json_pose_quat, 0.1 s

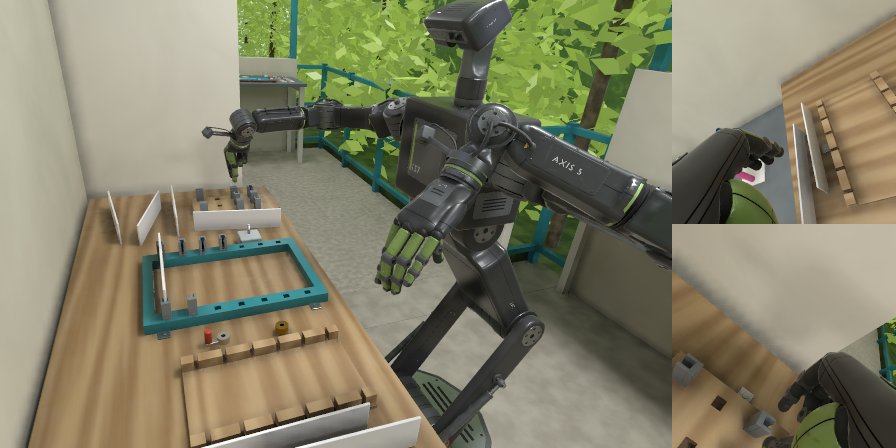R 449 -563 942, -1 1 -100, 5 -100 -1, 14, tips 15 26 124, 15 68 126, 6 43 74, -10 40 66, -21 39 59. L 349 338 1106, -1 0 -100, -97 -25 1, 96, tips 15 12 123, 21 -106 124, 4 -106 125, -13 -107 122, -28 -104 102. Base. Camera 687 793 1434, -38 -82 -43, -92 39 7
{"right": {"position": [0.449, -0.563, 0.942], "rotation": [0.006, -1.000, -0.023, 0.006], "gripper": 0.014, "thumb": [0.015, 0.026, 0.124], "index": [0.015, 0.068, 0.126], "middle": [0.006, 0.043, 0.074], "ring": [-0.010, 0.040, 0.066], "little": [-0.021, 0.039, 0.059]}, "left": {"position": [0.349, 0.338, 1.106], "rotation": [0.001, 0.790, -0.612, -0.005], "gripper": 0.096, "thumb": [0.015, 0.012, 0.123], "index": [0.021, -0.106, 0.124], "middle": [0.004, -0.106, 0.125], "ring": [-0.013, -0.107, 0.122], "little": [-0.028, -0.104, 0.102]}, "base": [0.000, 0.000, 0.000]}

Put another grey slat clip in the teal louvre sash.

{"right": {"position": [0.447, -0.572, 0.930], "rotation": [0.003, -1.000, -0.003, 0.006], "index": [0.015, 0.068, 0.125], "ring": [-0.010, 0.040, 0.065]}}
